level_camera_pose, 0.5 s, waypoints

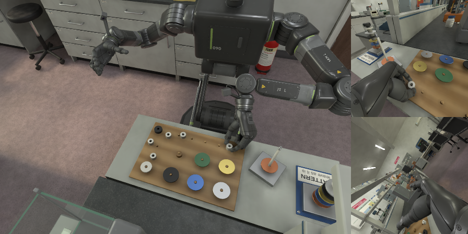R -252 469 643, 64 -15 -75, -76 -2 -65, 96, tips 15 -12 123, 21 106 124, 4 106 125, -13 107 122, -28 104 102. L 161 688 404, -46 85 -26, -47 2 88, 9, tips 15 -29 124, 16 -62 125, 6 -44 74, -10 -40 66, -21 -39 60. Base. Camera 1513, -4 78 62, 100 5 0
R437617411564485425424498435096t500500500i500500500m500500500r500500500l500500500 L540672351454585474453502588009t500500500i500500500m500500500r500500500l500500500 B500500500

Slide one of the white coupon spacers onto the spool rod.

L540669351454585474453502588000t501488497i501511497m500500495r500500495l501499495 B500501500
